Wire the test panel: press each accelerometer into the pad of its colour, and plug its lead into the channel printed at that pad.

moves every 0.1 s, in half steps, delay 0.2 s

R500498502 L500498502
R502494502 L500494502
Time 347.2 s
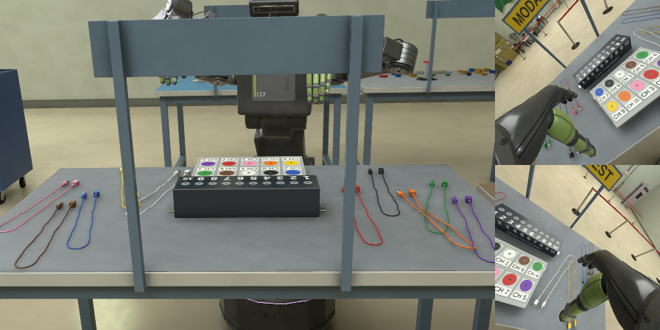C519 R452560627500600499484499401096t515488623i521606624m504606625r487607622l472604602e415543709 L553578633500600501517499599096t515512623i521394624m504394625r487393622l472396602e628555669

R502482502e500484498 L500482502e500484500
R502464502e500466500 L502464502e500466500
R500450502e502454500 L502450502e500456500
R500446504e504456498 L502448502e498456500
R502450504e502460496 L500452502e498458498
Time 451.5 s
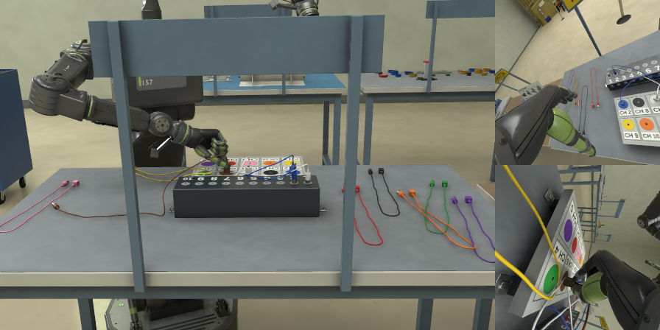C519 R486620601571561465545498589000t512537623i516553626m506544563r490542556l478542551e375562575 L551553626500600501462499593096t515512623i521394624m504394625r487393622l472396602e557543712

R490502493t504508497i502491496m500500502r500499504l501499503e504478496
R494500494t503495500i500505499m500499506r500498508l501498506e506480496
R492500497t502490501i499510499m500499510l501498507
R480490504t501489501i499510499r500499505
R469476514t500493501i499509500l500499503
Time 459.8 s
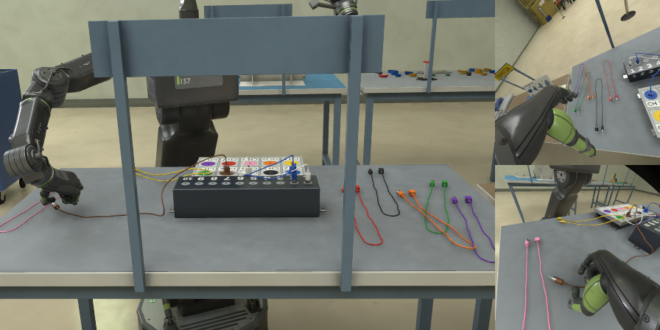C519 R378631561468586539577500563014t517526606i517568607m507543575r490540566l478539560e370559590 L581553631500600501463499593096t515512623i521394624m504394625r487393622l472396602e586544718

hold
R491504513
R482512525500502500500
R473520536500504500500
R473526540500504500500
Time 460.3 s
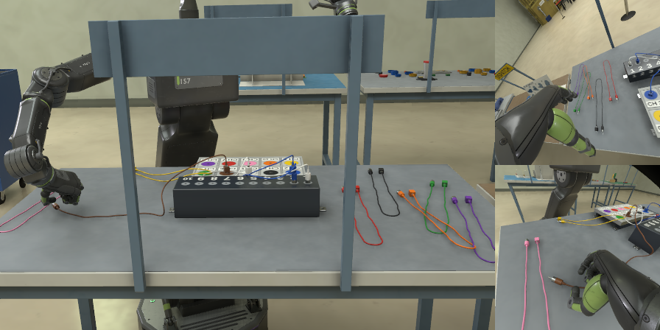C519 R378631562468587539577500563014t517526606i517568607m507543575r490540566l478539560e369559590 L581554631500600501463499593096t515512623i521394624m504394625r487393622l472396602e586544718

R478526530
R487524519
R495522510
R500516504
hold
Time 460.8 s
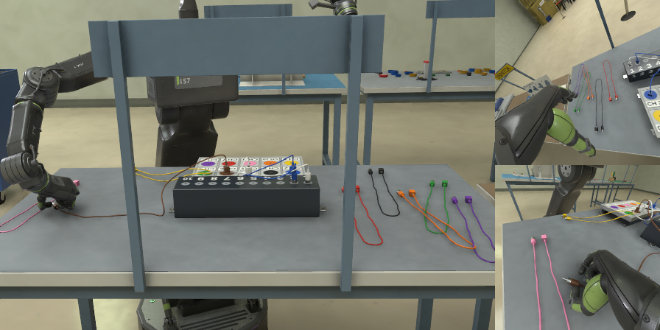C519 R372637569469586540579500561014t517526606i517568607m507543575r490540566l478539560e363560595 L581553631500600501463499593096t515512623i521394624m504394625r487393622l472396602e586544718

R500500502
hold
hold
Rt500505500i500495500
hold
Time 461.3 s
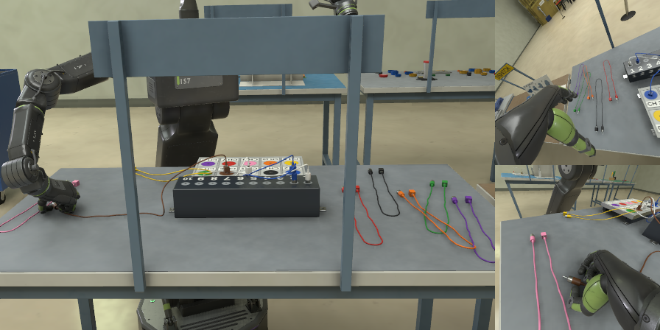C519 R372640570469586540579500561014t518526606i517568607m507543575r490540566l478539560e363561595 L581553631500600501463499593096t515512623i521394624m504394625r487393622l472396602e586544718

hold
Ri501495500
hold
Rt500502500i501495500
Rt499503500i500495500
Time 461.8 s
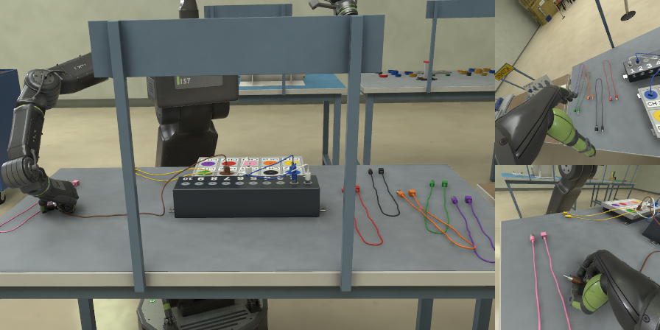C519 R372640570469586540579500561007t518531606i518562608m507543575r490540566l478539560e363561595 L581553631500600501463499593096t515512623i521394624m504394625r487393622l472396602e586544718

Ri500495500
Rt500504498i501496498m500500499r500500499
Rt501517491i503485490m500500497r500500497l501501498
Rt504527483i506477482
Rt503524486i504479485m500500497r500500497l501501497
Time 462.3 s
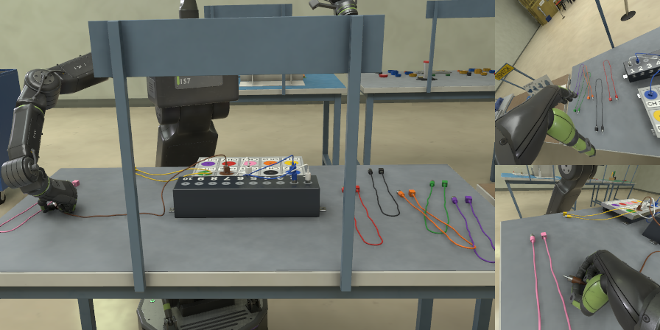C519 R372640570469586540579500561002t518533606i519557608m507543574r490540566l478539560e363561595 L581553631500600501463499593096t515512623i521394624m504394625r487393622l472396602e586544718

Rt502519489i503482488m500500497r500500497
Rt503521487i505480486m500500497r500500497l500500498
Rt503524484i505477483m500500497r500500497l500500498
Rt504526482i506475480m500500497r500500497l500500498
Rt505528479i507473477m500500497l500501498
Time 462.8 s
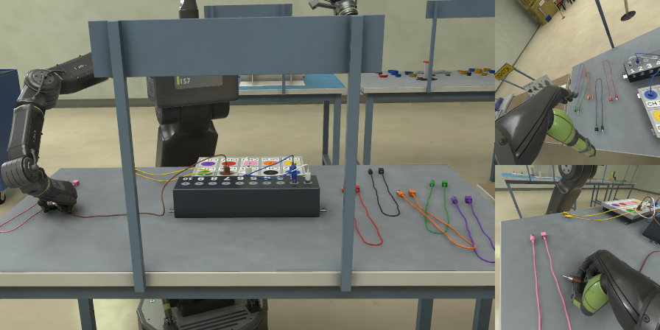C519 R372640570469586540579500561000t517535606i519557608m507543569r490540561l479540556e363561595 L581553631500600501463499593096t515512623i521394624m504394625r487393622l472396602e586544718

R500496502m500500497r500501497l500501498
R502476502498500498500m500500497l500501498
R504448506496500498500t504527481i507473479r500501498l500501498
R515420517491500491500t503523484i506476482m500501497r500501498l500501498
R526402528485498483500t502519488i504479486r500501497l500501498
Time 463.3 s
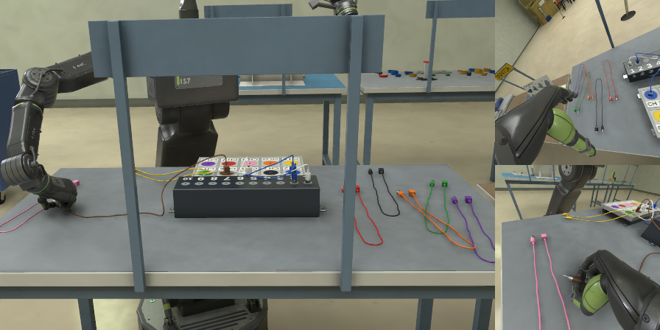C519 R372637570470587539579500561000t518536606i518557608m507543564r490541557l478541553e362560595 L581554631500600501463499593096t515512623i521394624m504394625r487393622l472396602e586544718

R534392533480496478500t502515492i504483490m500501498
R539388535478496476500t502518489i504481487m500501499r499501499
R543388535478496476500t503521487i505478485r499502500
R550390534478496476500t504524483i506476482m500500501
R562402531478494474500t504526481i506475479
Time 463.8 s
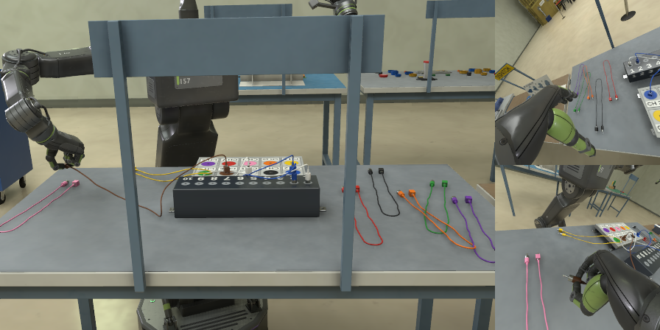C519 R381610577485596522577497564001t518535606i518557608m507545562r490542555l478542550e345549610 L581553631500600501463499593096t515512623i521394624m504394625r487393622l472396602e586544718

R576414526476494472500t504529478i507473476r500500501
R593432519476496472500
R603450514476496472500
R612470506476494472500
R616486499476496474500e520486471
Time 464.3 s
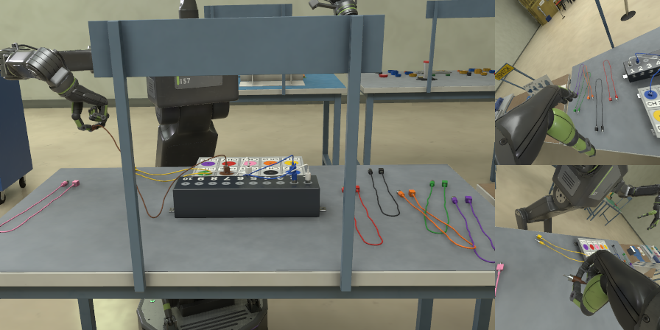C519 R402588582508600499573495568000t518536606i518557608m507545563r490543556l478542550e338547620 L581553631500600501463499593096t515512623i521394624m504394625r487393622l472396602e586544718

R621496497478496474500e527484462
R619500495478496474500e531484458
R619504495478496476500
R619502495478496476500
R619504495478496474500
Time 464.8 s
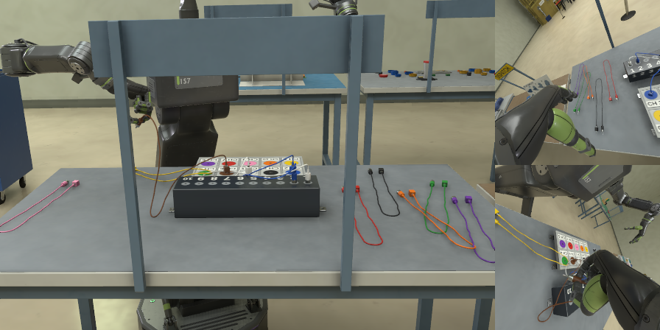C519 R435584581530593479568494573000t518536606i518557609m507545563r490543556l478542550e343543612 L581554631500600501463499593096t515512623i521394624m504394625r487393622l472396602e586544718

R619504493478496474500
R619504493476496474500
R619504493476496474500
R617508489476496476500
R614514479476496474500
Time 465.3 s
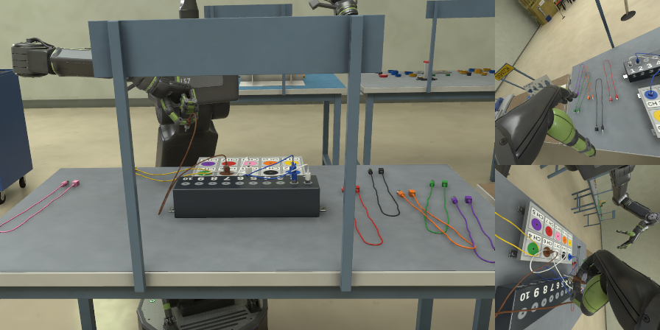C519 R468584578550578463564495577000t518536606i518557609m507545563r490543556l478542550e357542598 L581554631500600501463499593096t515512623i521394624m504394625r487393622l472396602e586544718

R598526455476494472500
R578538430474494472500
R555546416476496476500
R536548419480498478500
R518546443487498485500
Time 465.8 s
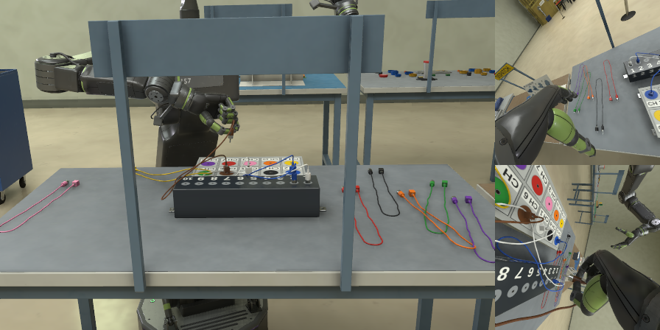C519 R494588569567557452560498580000t518536606i518557609m507545563r490543556l478542550e376550586 L581554631500600501463499593096t515512623i521394624m504394625r487393622l472396602e586544718

R506542472492500493500
R501524492t504526480i507473478
Rt504523484i506476482m500501499r500501499
Rt503519488i505479486m500501498r500501498l500500499
Rt502515491i504483489
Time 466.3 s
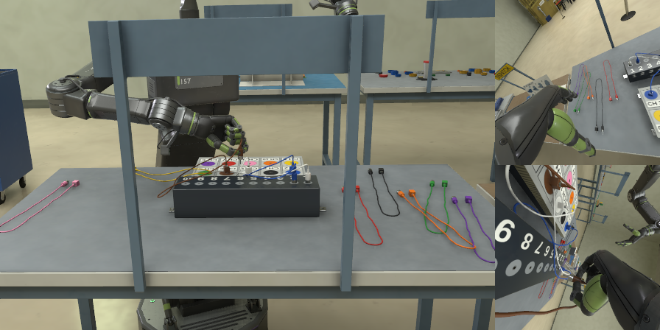C519 R499598556572545447559500581000t518536606i518557609m507545563r490543556l478542550e382566586 L581554631500600501463499593096t515512623i521394624m504394625r487393622l472396602e586544718

Rt501514492i503485490r500500499
Rm500500501l501500501
R496498500
Rr500500501
hold
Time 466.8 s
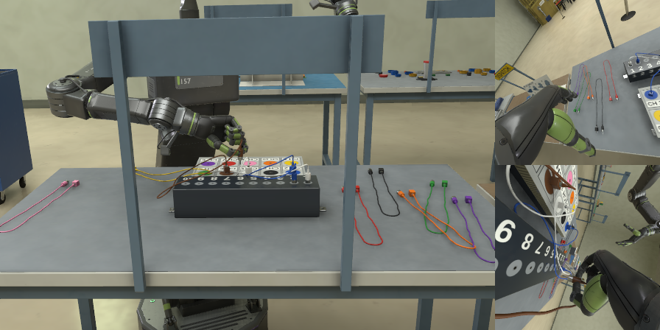C519 R499599556572545447559500581001t517535606i519557609m507546561r490544554l478542550e382566586 L581554631500600501463499593096t515512623i521394624m504394625r487393622l472396602e586544718

hold
R494514502502500496500
R492528501504500494500
R492538501
R494538500502500496500
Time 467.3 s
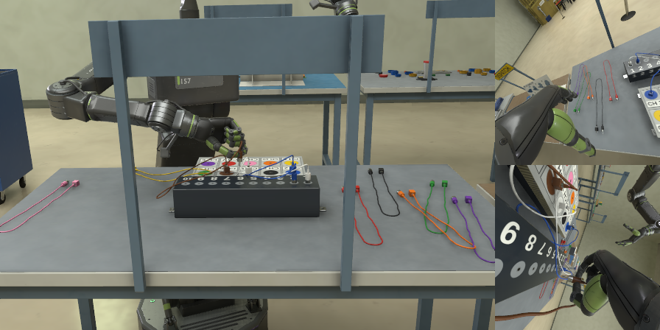C519 R499601556573545448559498581001t517535606i519557609m507546562r490544555l478542550e382568587 L581554631500600501463499593096t515512623i521394624m504394625r487393622l472396602e586544718

R496532500
R498524502
R498516502
R498512502
R498508502
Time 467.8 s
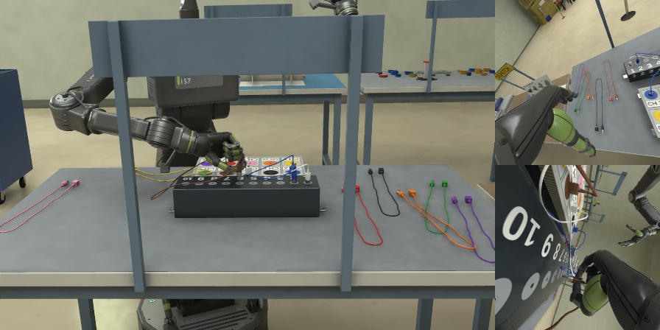C519 R498610555574544449559496581001t517535606i519557609m507546562r490544555l478542550e382575589 L581554631500600501463499593096t515512623i521394624m504394625r487393622l472396602e586544718

R498508502t503515491i502485491m500499501
hold
R496502500
hold
Rt503517491i503484490
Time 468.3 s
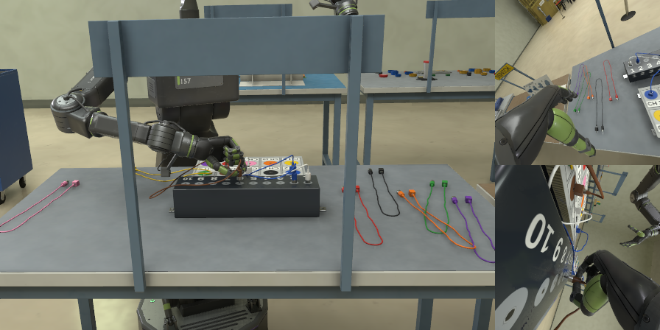C519 R498612556574544449559496581001t517535606i519557609m507545563r490544555l478542550e383577590 L581554631500600501463499593096t515512623i521394624m504394625r487393622l472396602e586544718

Rt504521487i504480486
R498504500t504524485i505478484
R498506500t505526482i506476481
R496510502t505528479i507474478
R498508502t505529478i507473477
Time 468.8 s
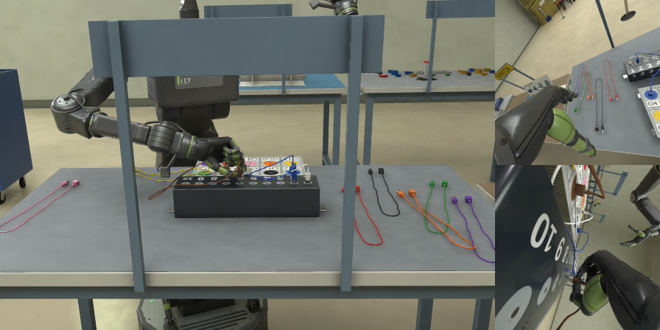C519 R498613555574544449559496581001t517535606i518557608m507545563r490544555l478542550e383577590 L581554631500600501463499593096t515512623i521394624m504394625r487393622l472396602e586544718

R496510500
R496514500
R496516500
R496518502
R496518500
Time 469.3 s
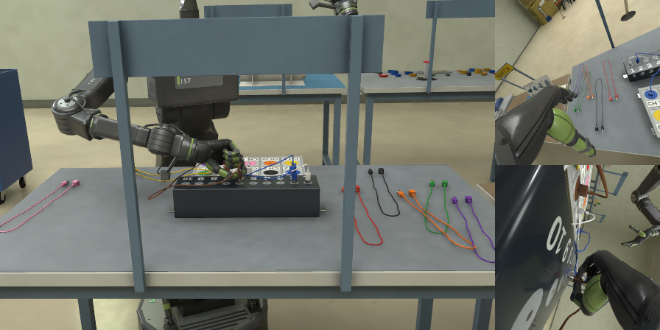C519 R498614555574543448559496581000t517536606i518557609m507545563r490544555l478542550e383579590 L581554632500600501463499593096t515512623i521394624m504394625r487393622l472396602e586544718

R496518500
R496522500
R496526500
R496528500t506527480i507471476
R496530500
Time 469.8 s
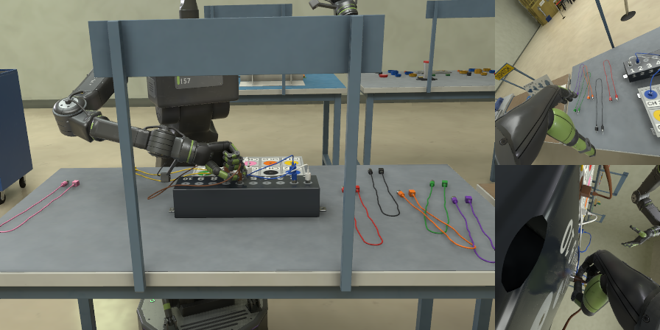C519 R498615555574543448559496581000t516537605i518558609m507545563r490544555l478542550e383580591 L581553632500600501463499593096t515512623i521394624m504394625r487393622l472396602e586544718

R496530500
hold
hold
hold
R496512500t505514492i504483490
R496500500t501500500i500499500
